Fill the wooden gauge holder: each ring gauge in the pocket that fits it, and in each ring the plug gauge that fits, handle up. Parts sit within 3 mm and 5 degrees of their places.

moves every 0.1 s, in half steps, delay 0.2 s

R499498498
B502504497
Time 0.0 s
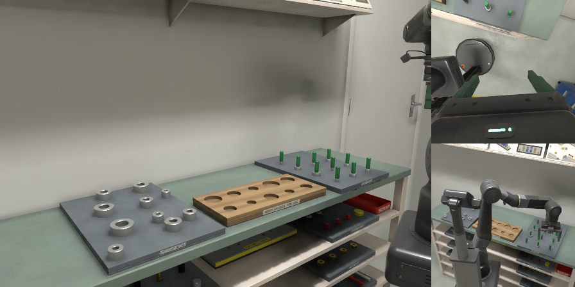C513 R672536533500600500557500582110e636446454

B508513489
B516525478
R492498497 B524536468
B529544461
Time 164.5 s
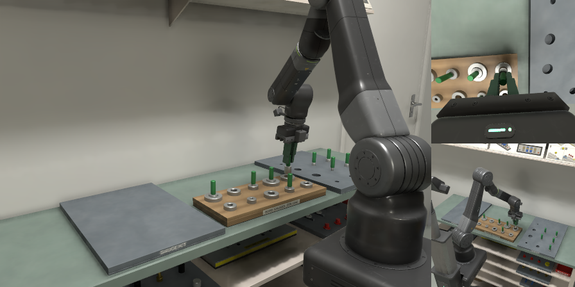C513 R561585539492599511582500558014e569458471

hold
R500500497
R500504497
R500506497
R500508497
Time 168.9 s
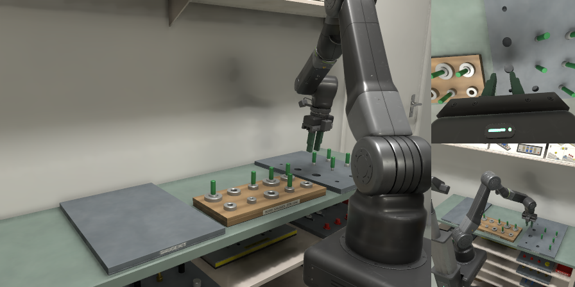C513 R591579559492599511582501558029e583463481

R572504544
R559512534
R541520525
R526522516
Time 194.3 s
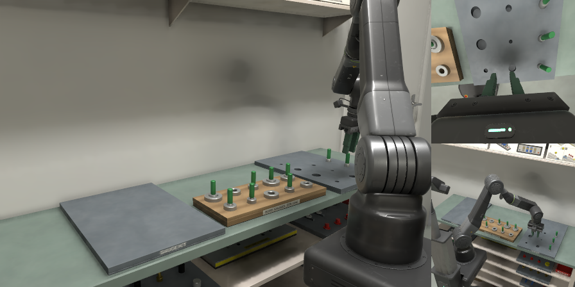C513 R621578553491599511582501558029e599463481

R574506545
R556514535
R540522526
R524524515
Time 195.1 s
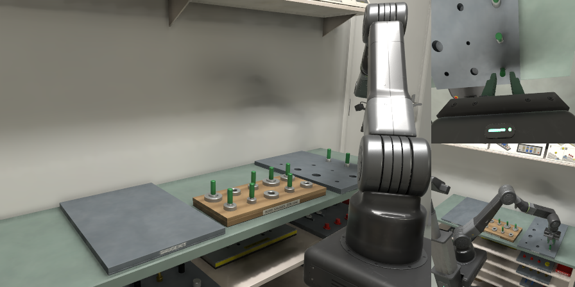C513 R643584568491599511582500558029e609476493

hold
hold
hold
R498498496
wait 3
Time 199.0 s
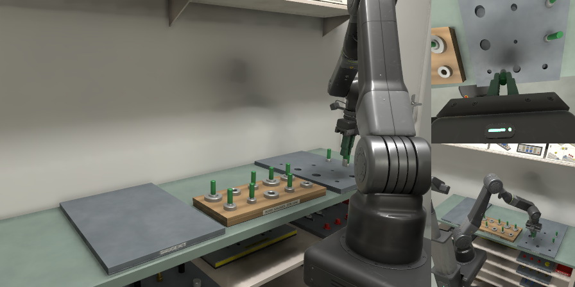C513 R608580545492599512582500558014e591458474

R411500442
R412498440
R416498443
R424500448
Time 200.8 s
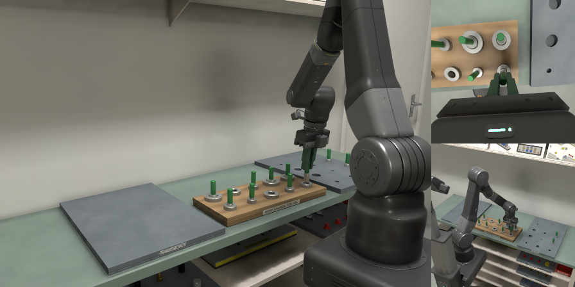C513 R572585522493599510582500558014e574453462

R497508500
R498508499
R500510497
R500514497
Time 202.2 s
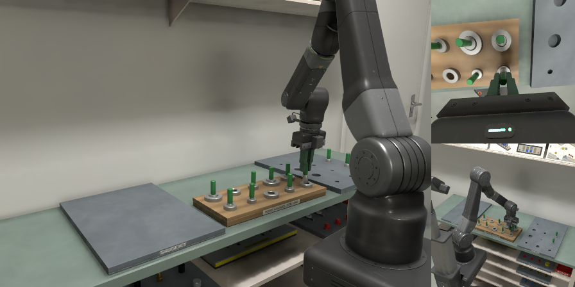C513 R572587523496600505582500558014e573454465

R500498500
R500498497
hold
hold
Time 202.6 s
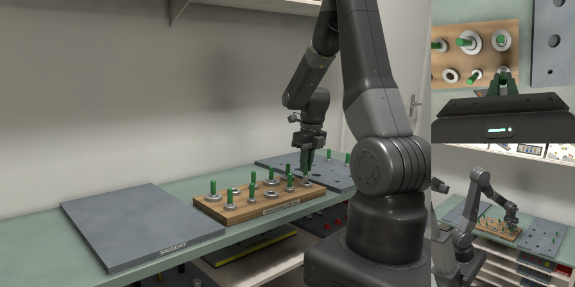C513 R572587523495600506582500558014e573454464

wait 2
R501500498
R502502497
R502506494502500501500
R503510492
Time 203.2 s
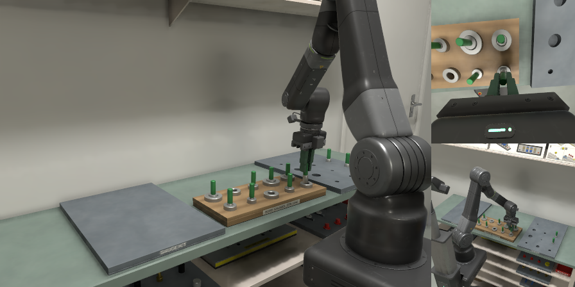C513 R572587523495600506582501558014e573454464

R502516494
R501498496498500499500
hold
hold
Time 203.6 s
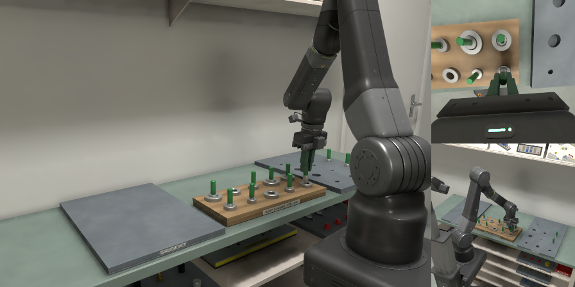C513 R572587522494600507582501558014e573453464

hold
R500498500
hold
R501500496
R503504492503500500500
R503508492
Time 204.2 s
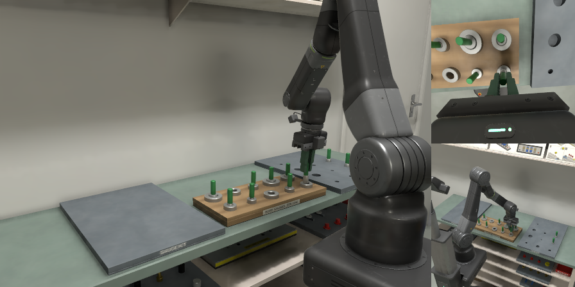C513 R572587522494600507582501558014e573453464

R502510494
R501512496
R501512496
R499510494
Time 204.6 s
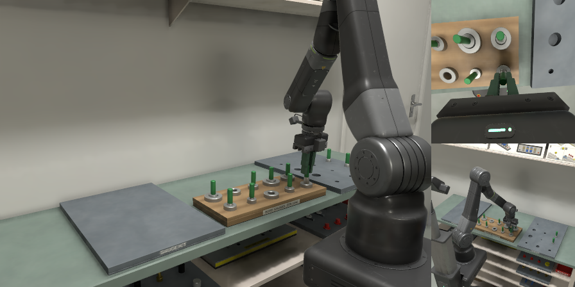C513 R572589522495599509582499558014e573454465

R499510494
R501512496
R501512496
R501510496
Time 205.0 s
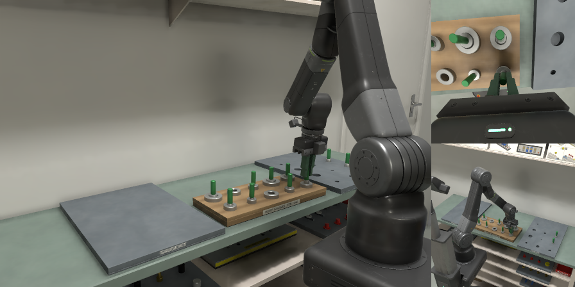C513 R572591522495599509582499558014e572455467

R499510494
R499512494
R500498497
hold
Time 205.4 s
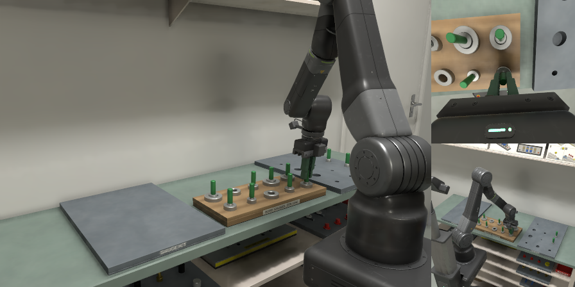C513 R572592522495599509582499558014e572455468

hold
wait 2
R501500496500500500500
R499500494
R499502494
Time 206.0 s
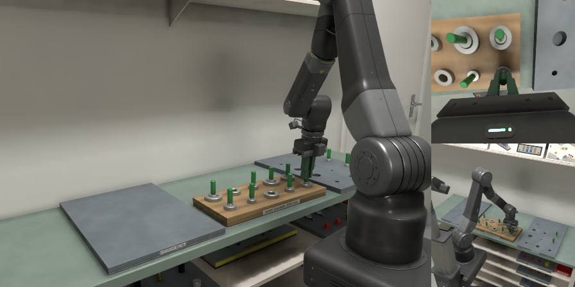C513 R572592522494599509582499558014e572455468

R499504494
R499508494497500500500
R501510496
R501512496
R499514494
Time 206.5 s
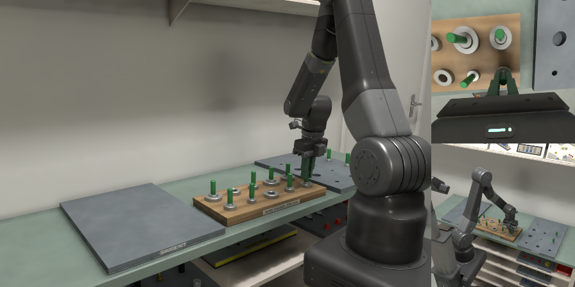C513 R572592522494599509582499558014e572455468

hold
R500500500500500500500
R500500497
hold
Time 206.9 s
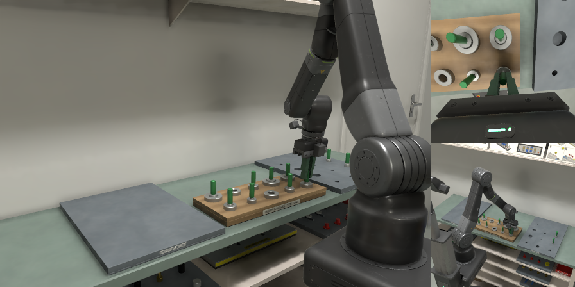C513 R572592522494599509582499558014e572455468

hold
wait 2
R499492494497500500500
R499486494
R501476496
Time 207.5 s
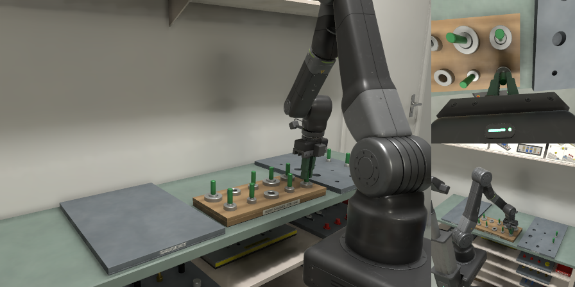C513 R572592522494599509582499558014e572455467

R501472496
R499474494
R499484494
R501490496
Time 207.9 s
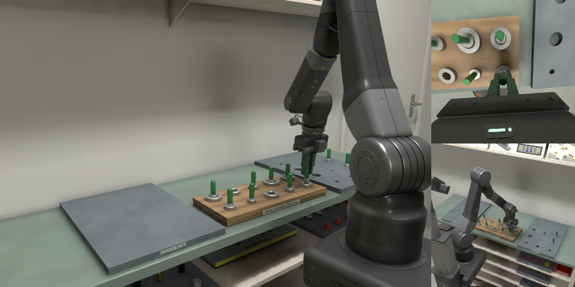C513 R572587522494599509582500558014e574453463

hold
R500498500
hold
hold
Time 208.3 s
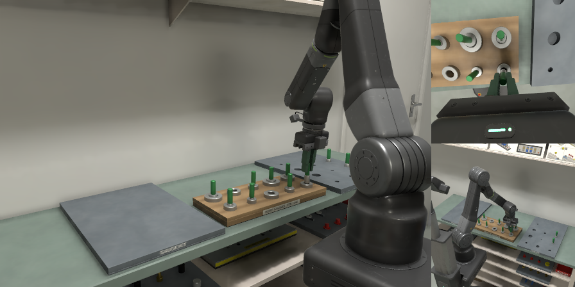C513 R573586522494599508582500558014e574453463

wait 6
R500502497
R500506497
R500508497
R500510497
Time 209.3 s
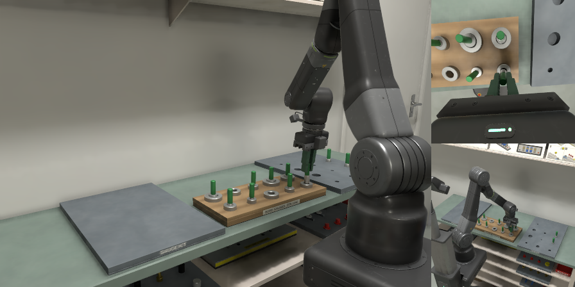C513 R572587522494599508582500558014e574453463

R501512496
R499514494
R499512494
R499510494
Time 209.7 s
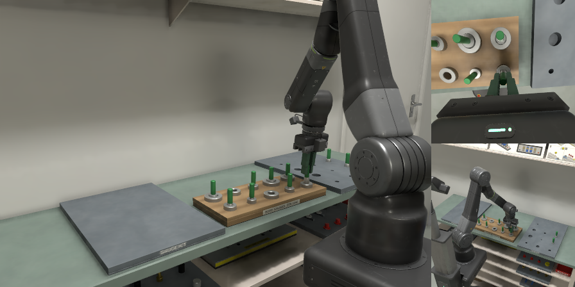C513 R573589522494599509582500558014e573454465

R501510496
R501510496
R499510494
R499510494
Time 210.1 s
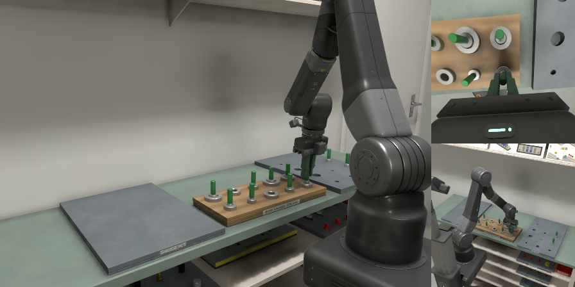C513 R573592522494599509582500558014e573455467

R500498497500500500500
R501498496
hold
hold
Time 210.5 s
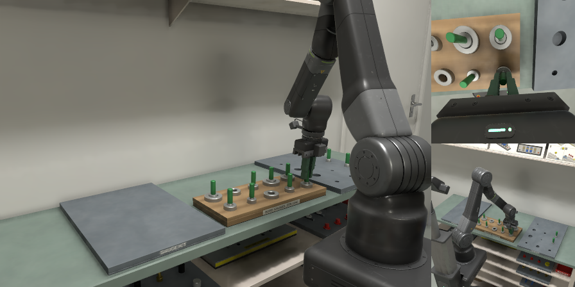C513 R573592522494599509582499558014e573455467

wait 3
R499500494
R499502494
R499504494
R499506494497500500500
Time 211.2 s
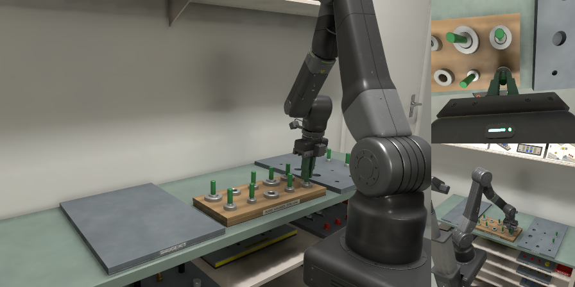C513 R573592522494599510582499558014e572455467

R501508496
R501510496
R499512494
hold
hold
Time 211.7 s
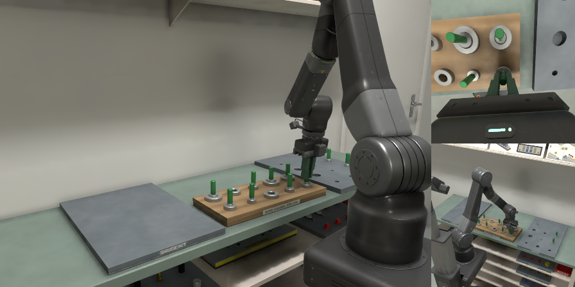C513 R573592522494599509582500558014e573455468

R500500500500500500500
hold
hold
hold
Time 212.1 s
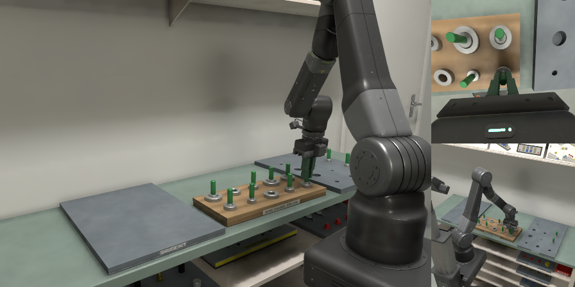C513 R573592522494599510582499558014e573455467

R500498497
hold
hold
hold
R500500500500500500512
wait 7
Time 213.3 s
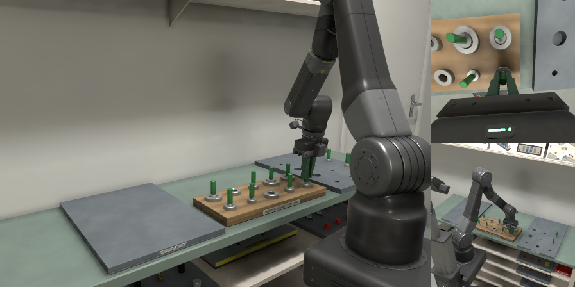C513 R573592522494599509582500558014e573455468

hold
R500498497
hold
R501496496
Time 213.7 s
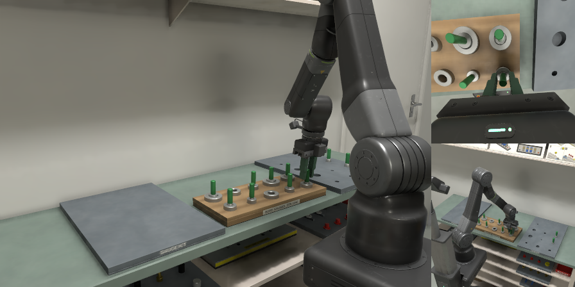C513 R572592522494599509582500558026e573455468

R499492494498500499500
R499472494
R500450497499500502503
R509442504
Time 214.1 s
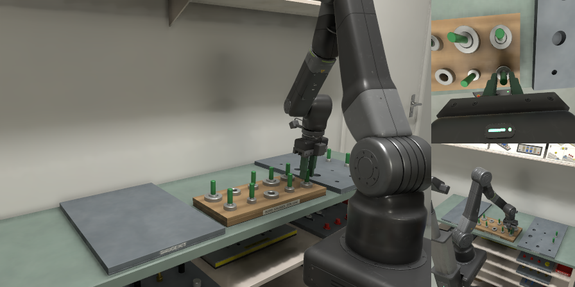C513 R572590522494599508582500558026e573454465

R518448516
R533466536
R553482557
R567494572
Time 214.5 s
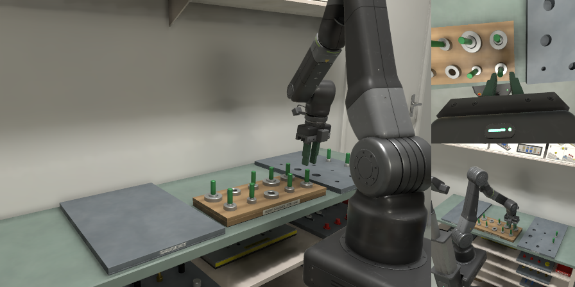C513 R576579526493599509582500558029e577451460

R572498578503500500500
R572498578
R573498576
R575500578502500501500
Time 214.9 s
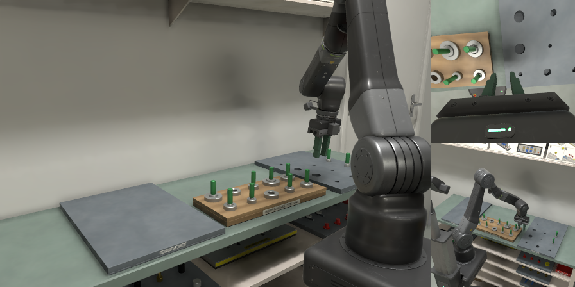C513 R591579542493599509581500558029e583456471

R574500579
R572498578
R572498578503500500500
R573498576
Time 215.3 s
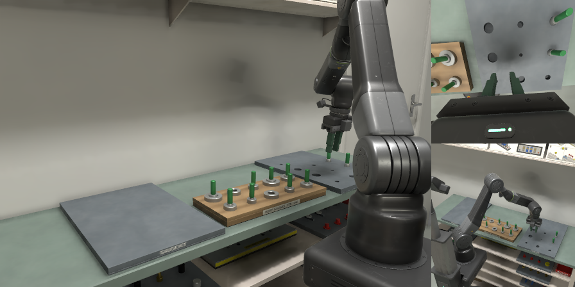C513 R607579559492599509581501558029e590464483

R572498575
R565502571
R558506560503502500500
R545514547
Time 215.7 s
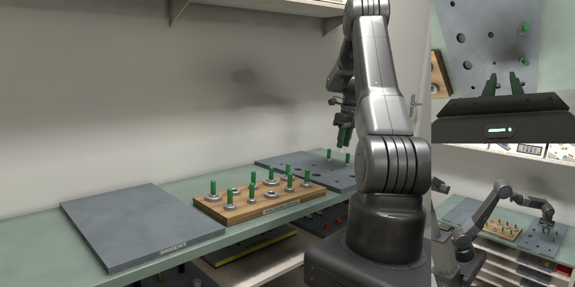C513 R622579576492599510581501558029e598475494

R531522532
R517524517
R508518506
R502508501
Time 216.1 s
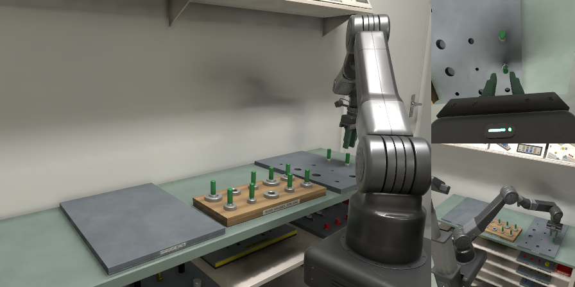C513 R630583584492599511582500557029e602483501

hold
hold
hold
R500508497
R500522497
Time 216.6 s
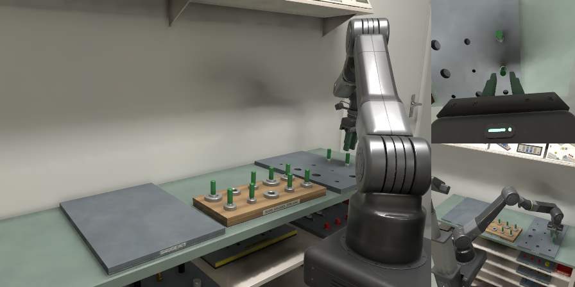C513 R630585584492599511582500557029e603484502

R500538497
R500544497
R500536497
R500522497
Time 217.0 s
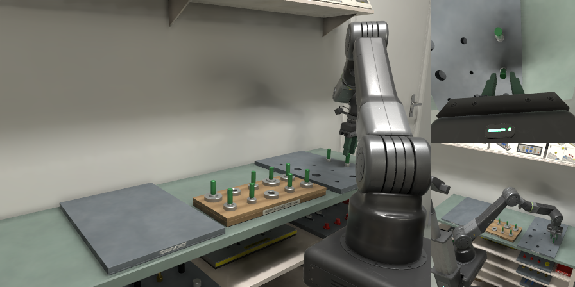C513 R630592584492599511582500557029e603487504

R500508497
hold
R500498497
R500498497502500501471
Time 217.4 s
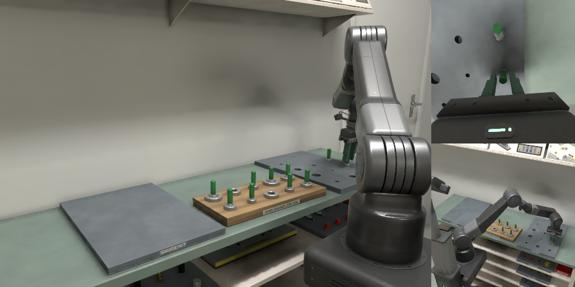C513 R630595584492599511582500557029e603488505

hold
hold
hold
hold
hold
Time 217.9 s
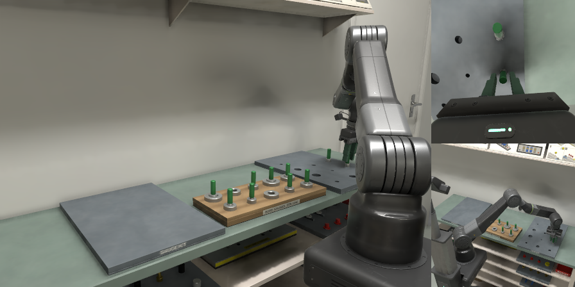C513 R630595584492599512582500557015e603488505

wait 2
R500488497
R500476497
R500460497
R498448496
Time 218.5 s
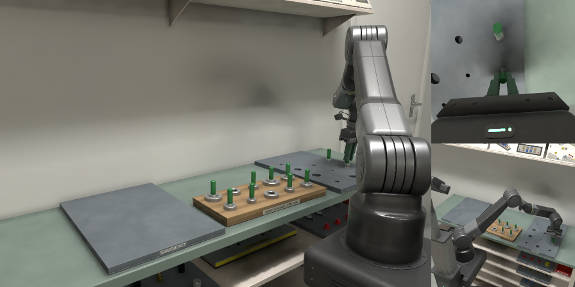C513 R630593584492599512582500557014e603487504

R488432489
R477420481
R454422465
R435434454
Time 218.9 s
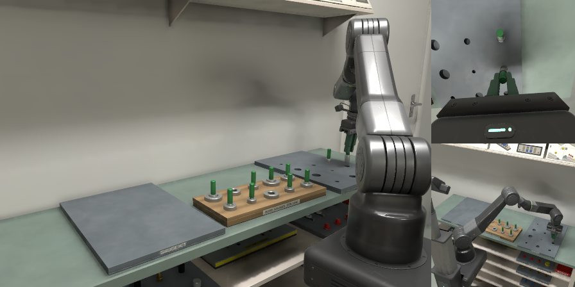C513 R628582583492599512582500557014e601479498

R420450443
R414464439
R409476435
R407484434
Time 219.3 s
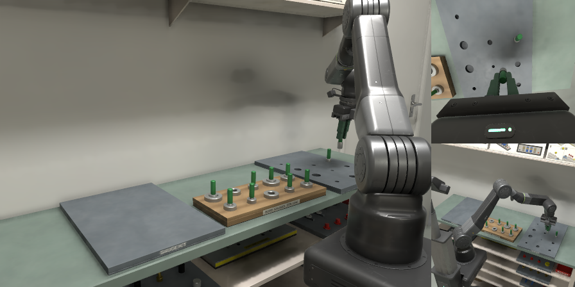C513 R614570573492599512582500557014e592467486

R408492432
R407494434
R407496434
R407498434
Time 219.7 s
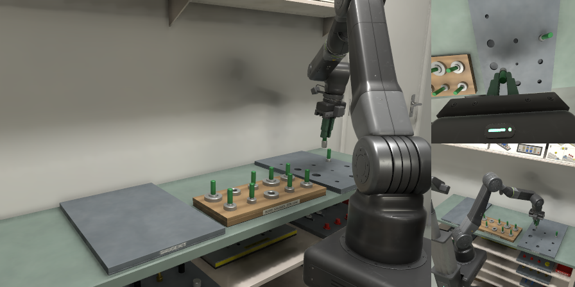C513 R594567560492599512582500557014e583458474

R408498432
R407498434
R407498434
R405498433
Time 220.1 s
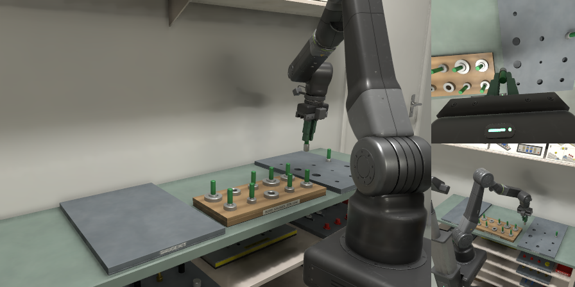C513 R574567546492599512582499557014e576453463

R408498432
R407498434
R407498434
R407498434
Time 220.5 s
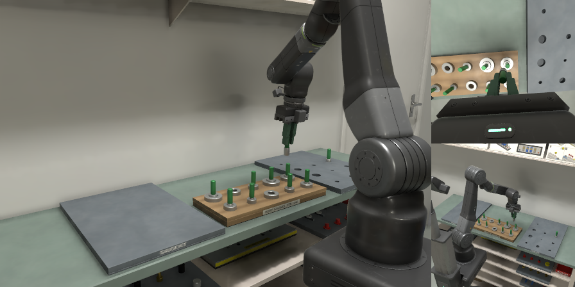C513 R551567531492599512582499557014e570450454

R407502434
R409508435
R410518436
R414528441499498502500
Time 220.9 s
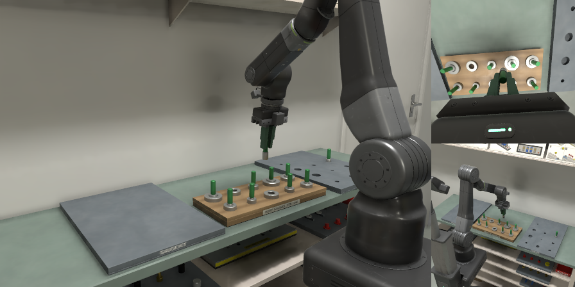C513 R534568518493599512582499557014e564449446

R428542449
R445552461
R466554476
R484548488
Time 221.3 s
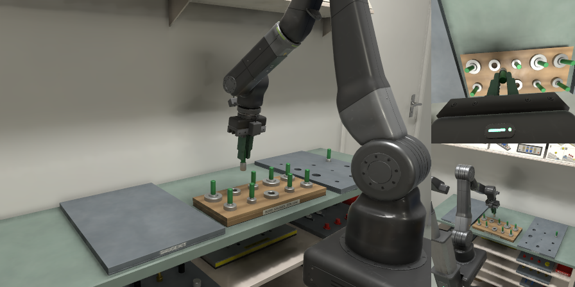C513 R517575507492599512582500558014e555451446

R495534497
R500520497
R501508498
R501502498
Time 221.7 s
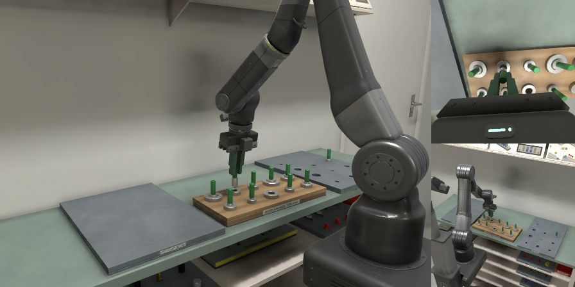C513 R513584505492599511582500558014e549454450

hold
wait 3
R504500501
hold
hold
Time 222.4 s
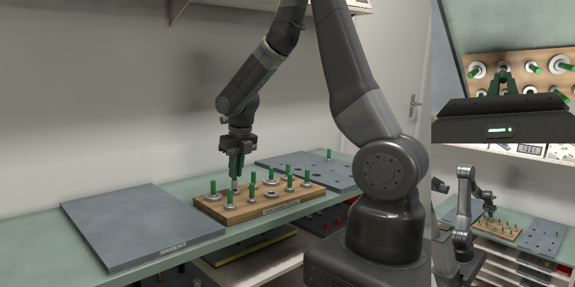C513 R513585504492599511581500558014e549454450

hold
R502494497507500505500
R505492493511500508500
R505492493511500508500
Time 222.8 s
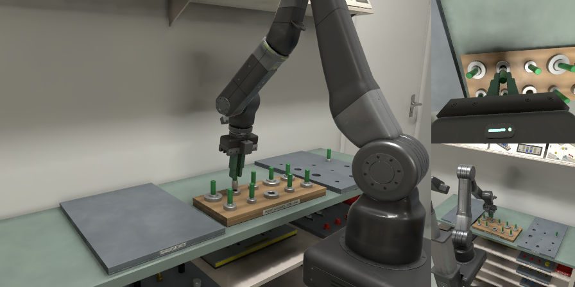C513 R514585505491599513581500558014e550454449

R503494495510500507500
R502496497
R501496498503500502500
hold
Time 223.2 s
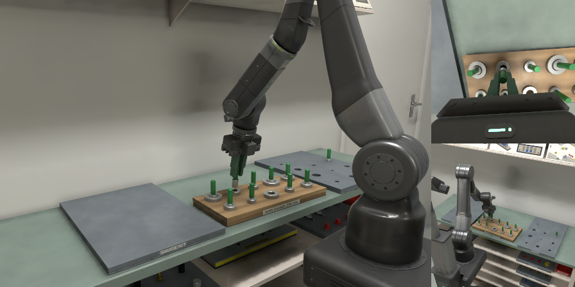C513 R514584504486597519581500558014e552452447

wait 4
R500500500
R499502502502500501500
R498504503
R500502503502500501500
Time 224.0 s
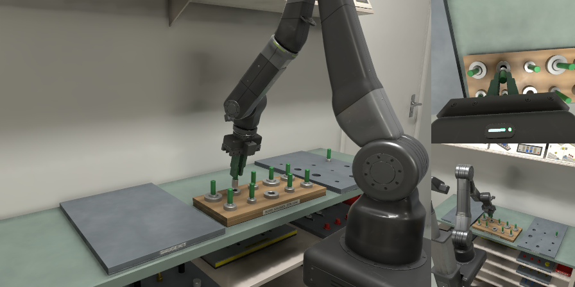C513 R514584504486597520582500558014e552452447

R500500503
hold
hold
hold
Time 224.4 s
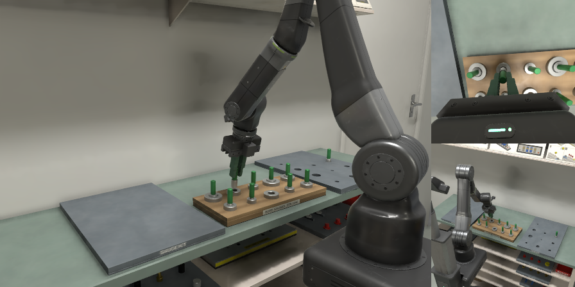C513 R514585505485597521581500558014e551453447

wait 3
R504498498507500505500
R505496496513500509500
R505492496515500510500
R502494494511500508500
R501496496507500505500
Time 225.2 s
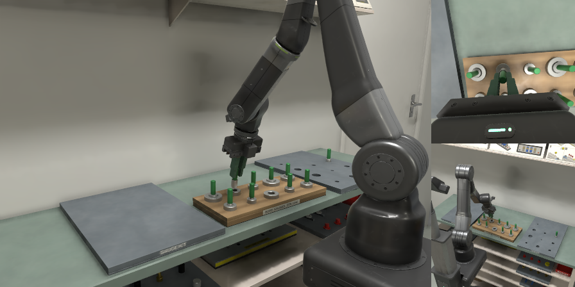C513 R514584504481595527582500558014e552452446

hold
hold
hold
hold
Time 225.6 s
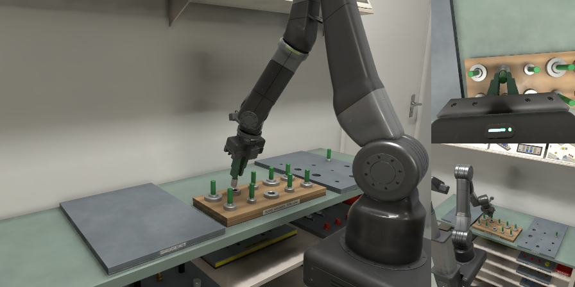C513 R514584504479593530582500558014e553451446

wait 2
R502500501493500495500
R499502504485500490500
R497504505480500486500
R495504504479500485500
